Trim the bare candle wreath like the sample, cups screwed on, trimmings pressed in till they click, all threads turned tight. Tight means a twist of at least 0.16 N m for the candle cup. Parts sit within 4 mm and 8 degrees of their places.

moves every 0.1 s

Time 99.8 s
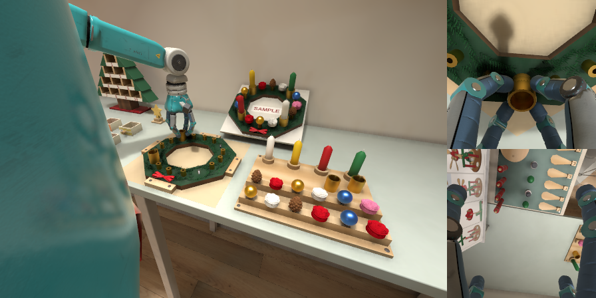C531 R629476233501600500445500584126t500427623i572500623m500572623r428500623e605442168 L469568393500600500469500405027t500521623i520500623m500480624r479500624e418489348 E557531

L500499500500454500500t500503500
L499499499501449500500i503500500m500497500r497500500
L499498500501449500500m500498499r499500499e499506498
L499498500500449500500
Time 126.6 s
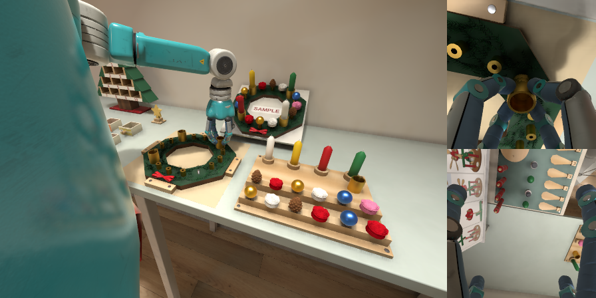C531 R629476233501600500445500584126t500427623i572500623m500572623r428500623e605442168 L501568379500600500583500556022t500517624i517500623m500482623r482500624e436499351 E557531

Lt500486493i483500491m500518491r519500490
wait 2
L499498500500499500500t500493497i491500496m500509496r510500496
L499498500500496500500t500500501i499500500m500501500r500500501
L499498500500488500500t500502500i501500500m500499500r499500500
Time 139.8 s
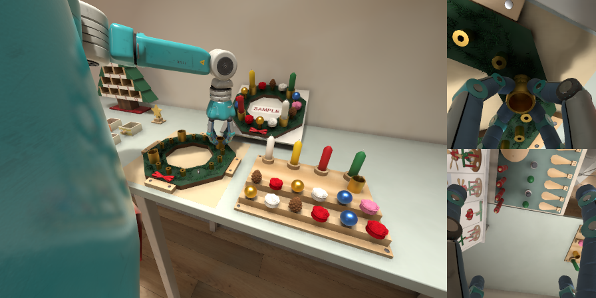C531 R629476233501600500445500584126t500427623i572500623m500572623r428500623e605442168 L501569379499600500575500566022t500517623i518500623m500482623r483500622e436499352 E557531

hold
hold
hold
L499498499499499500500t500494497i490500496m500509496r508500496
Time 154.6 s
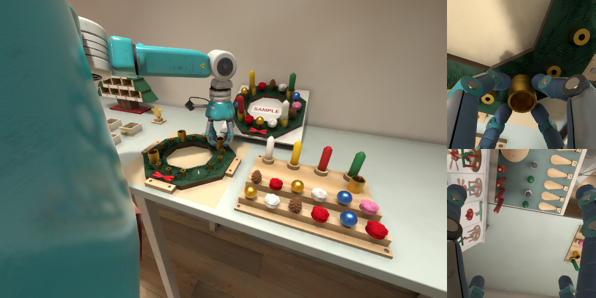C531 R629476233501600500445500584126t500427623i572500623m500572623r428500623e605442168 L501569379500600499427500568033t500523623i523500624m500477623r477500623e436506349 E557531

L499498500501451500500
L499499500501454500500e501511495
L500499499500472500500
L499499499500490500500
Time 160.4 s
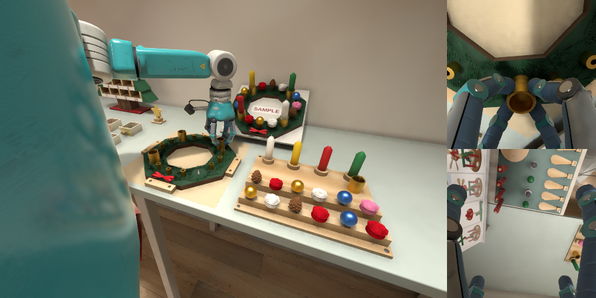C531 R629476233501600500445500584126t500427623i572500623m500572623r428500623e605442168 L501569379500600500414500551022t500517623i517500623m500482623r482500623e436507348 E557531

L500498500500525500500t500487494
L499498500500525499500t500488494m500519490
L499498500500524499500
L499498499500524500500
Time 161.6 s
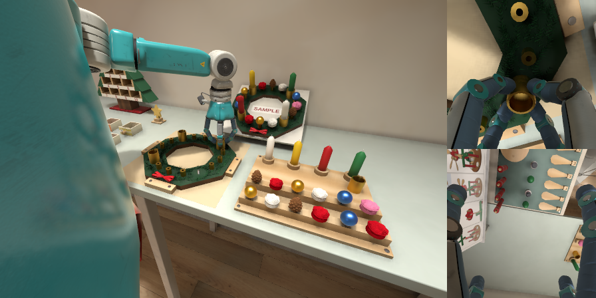C531 R630476233501600500445500584126t500427623i572500623m500572623r428500623e605442168 L501569379500600499508501600022t500517623i517500623m500482623r482500623e436502350 E557531

L499498500500525499500
L499498500500524500500
L499497499500524500500
L499497499500524500500
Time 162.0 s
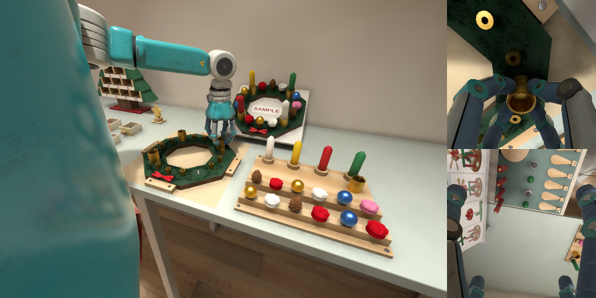C531 R630476233501600500445500584126t500427623i572500623m500572623r428500623e605442168 L501569379500600500544500590022t500517623i517500623m500482623r482500623e436501351 E557531

L499498500500525500500
L499498500500525500500
L499497500500524500500
L499497499500524500500
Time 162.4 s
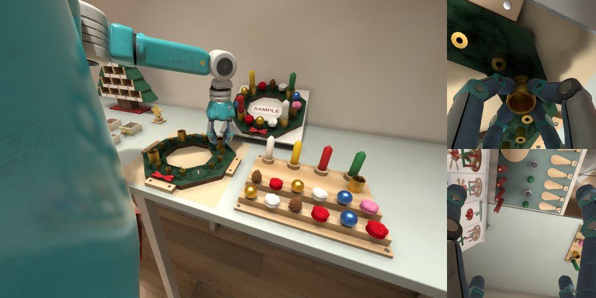C531 R629476233501600500445500584126t500427623i572500623m500572623r428500623e605442168 L501569379500600500574500567022t500517623i517500623m500482623r482500623e436499351 E557531

L499498499500523500500
L499498499500514500500
hold
hold
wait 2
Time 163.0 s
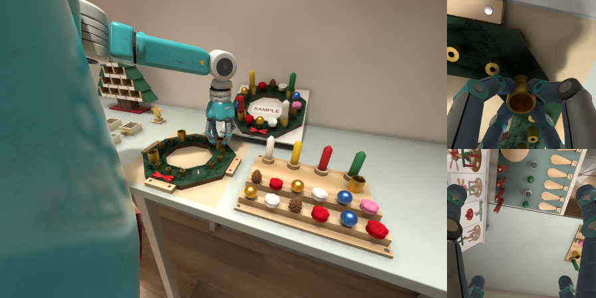C531 R630476233501600500445500584126t500427623i572500623m500572623r428500623e605442168 L501569379500600500584500554022t500517623i517500623m500482623r482500623e436499352 E557531

L499497499
hold
Li482499491m500520490r517499491
L499497499i482499491r517499491
Li482499491r517499491
Li482499491r517499491
Lt500494497i491499496m500510495r509499496
L499497499500499500500t500499500i499500500m500501500r501500500
L499497499500493500500t500501500i501500500m500499500r499500500
L500498499500484500500t500502500i502500500m500498500r498500500
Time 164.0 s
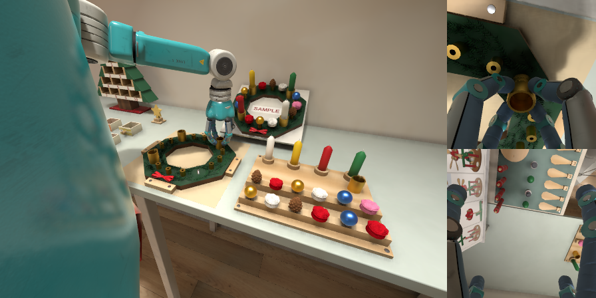C531 R629476233501600500445500584126t500427623i572500623m500572623r428500623e605442168 L501569379500600500581500558025t500519624i519500624m500480624r480500624e436498352 E557531

L500498499500473500500t500503499i503500499m500497499r497500499
L499499499500461500500t500504499i504500499m500496499r496500499
L499499500500454500500t500503500r498500500
L499499500501451500500r498500500
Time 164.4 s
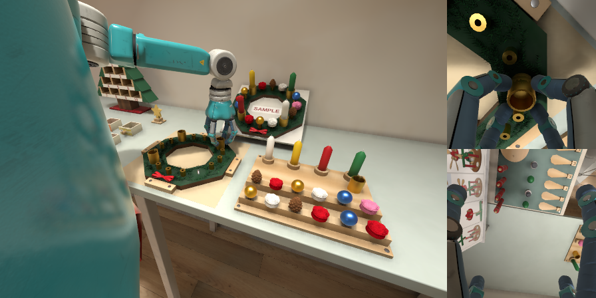C531 R629476233501600500445500584126t500427623i572500623m500572623r428500623e605442168 L501569379500600499548501588031t500522623i522500623m500477623r478500623e436500351 E557531

L500499500501451500500e499511495
L500499499500451500500
L499499499500451500500
L499498499501452500500
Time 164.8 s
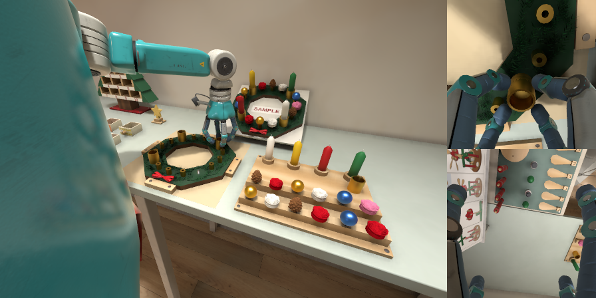C531 R629476233501600500445500584126t500427623i572500623m500572623r428500623e605442168 L501569379500600499468501595034t500523623i524500623m500476623r477500623e436504349 E557531

L499498500501451500500
L499499500500451500500
L500499499500462500500t500501500
L500499500500482500500
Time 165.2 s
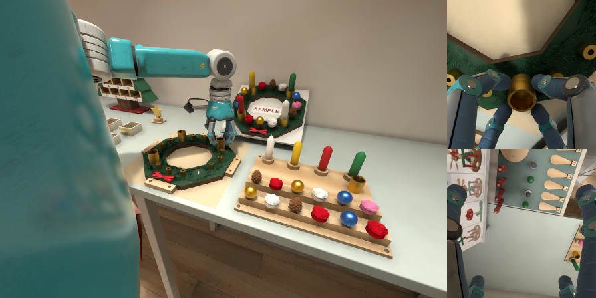C531 R629476233501600500445500584126t500427623i572500623m500572623r428500623e605442168 L501569379500600500416500554034t500523623i524500623m500476623r476500623e436507348 E557531

hold
hold
L500498499500500500500
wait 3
L499499500
L499500500
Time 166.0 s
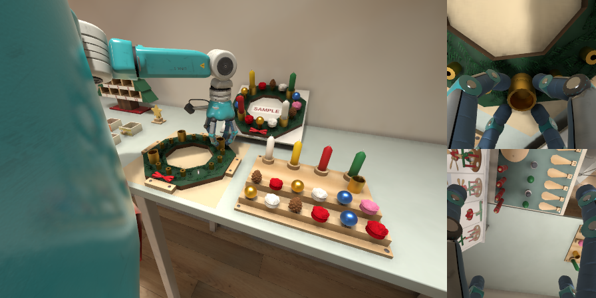C531 R629476233501600500445500584126t500427623i572500623m500572623r428500623e605442168 L501569379500600500413500550035t500524623i524500623m500476623r476500623e436507348 E557531

hold
hold
hold
L500498499500510500500t500495500i496500500m500504500r504500500
L500498499500521500500
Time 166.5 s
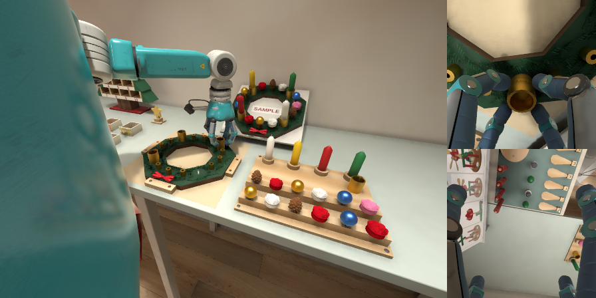C531 R629476233501600500445500584126t500427623i572500623m500572623r428500623e605442168 L501569379500600499417500555033t500523623i523500623m500477623r477500623e436507348 E557531

L499498500500525500500t500495500i496500500m500505500
L499499500500525500500t500499500i496500500m500505500r504500500
L500499500500525500500i496500500m500505500r504500500
L500499500500524500500i501500500m500499500r504500500
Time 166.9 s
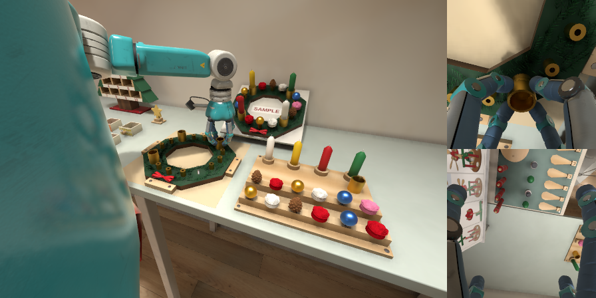C531 R629476233501600500445500584126t500427623i572500623m500572623r428500623e605442168 L501569379500600500443500582026t500520624i520500623m500481623r481500623e436505349 E557531

L499499500500524500500t500495498i496500498m500504498r503500498
L499499500500525499500t500491496i488500495m500511495r510500495
L499498500500525499500t500490496i486500494m500514494r512500494
L499498499500525500500t500491496i486500494m500514493r512500494
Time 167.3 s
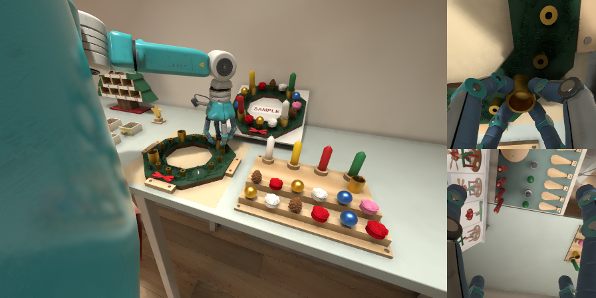C531 R629476233501600500445500584126t500427623i572500623m500572623r428500623e605442168 L501569379500600500477500597023t500518623i519500623m500482623r482500622e435503350 E557531

L500498499500524500500t500490495i485500493m500516492r514500493
L500498500500523500500t500489495i484500492m500517491r516500492
L499498500500518500500t500488494i482500491m500518491
L499498500500512500500
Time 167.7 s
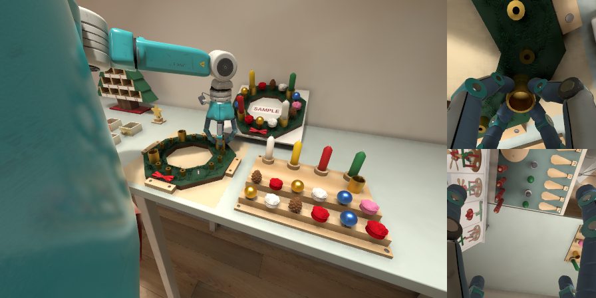C531 R629476233501600500445500584126t500427623i572500623m500572623r428500623e605442168 L501569379500600500509500600023t500518623i519500623m500482623r483500622e436502351 E557531

L499498500500509500500
L499498500500509500500
L499498500500509500500
L499498500500509500500
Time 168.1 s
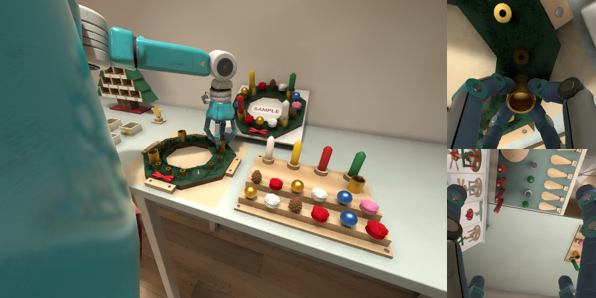C531 R630476233501600500445500584126t500427623i572500623m500572623r428500623e605442168 L501569379500600500522500598022t500517622i518500623m500482623r483500622e436501351 E557531

L499498500500508500500
L499498499500508500500
L499498499500509499500
L499498500500509499500
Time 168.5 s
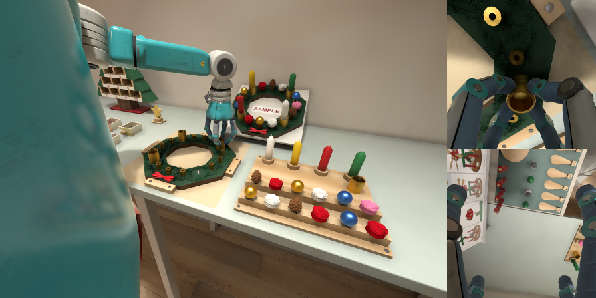C531 R630476233501600500445500584126t500427623i572500623m500572623r428500623e605442168 L501569379500600500534500594022t500517622i518500623m500482623r483500622e436501351 E557531

L499499499500500500500
Lt500489495i484499492m499518491r516499492
hold
Li484499492m499518491r516499492
Li484499492m499518491r516499492
Li485499492m499517491r516499492
L499498500t500495498i492499497m499509497r508499497
Lt500501500i500500501m500500501r500500501
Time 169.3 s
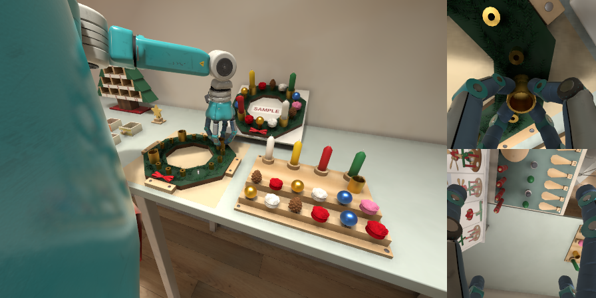C531 R629476233501600500445500584126t500427623i572500623m500572623r428500623e605442168 L501569379500600499533500594022t500518623i518500623m500482623r482500622e436501351 E557531

L499497499t500502500i502500500m500498500r499500500
L499497499t500503499i503500499m500498499r498500499
L500494500t500503500i503500499m500497499r497500499
L500488500t500503500i504500500m500496500r497500500
